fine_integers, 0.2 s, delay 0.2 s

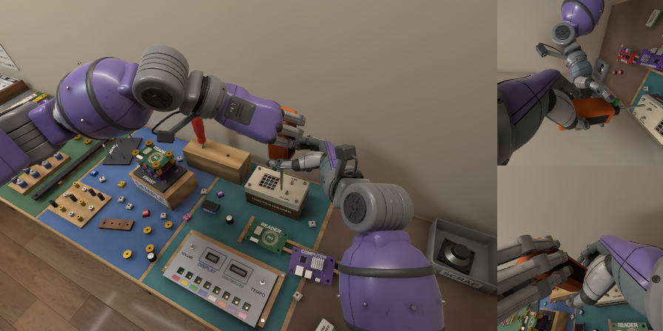R 555 -54 229, 4 95 -31, 97 -12 -22, 68, tips 15 5 124, 23 87 125, 7 88 125, -10 40 66. L 543 -44 288, 70 -15 -70, 18 98 -3, 36, tips 12 -25 127, 23 -76 129, 2 -76 131, -17 -75 126. Base. Camera 182 -198 630, 58 36 -74, 45 -89 -7
55544,-5368,22852,-15946,-11957,-9257,6763,1495,496,12446,2342,8736,12494,674,8783,12506,-987,4014,6571,54317,-4432,28784,1916,23427,-1254,3589,1234,-2515,12687,2276,-7625,12856,236,-7584,13105,-1713,-7539,12555,0,0,0

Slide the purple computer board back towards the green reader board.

54951,-9330,23337,-16194,-12478,-9122,3539,1499,2219,12453,2342,7179,12499,673,7279,12512,-986,4023,6536,54287,-4439,28883,1914,23416,-1258,2054,775,-6501,11203,2200,-6239,12764,387,-6021,12711,-1399,-5796,12150,2,7,2
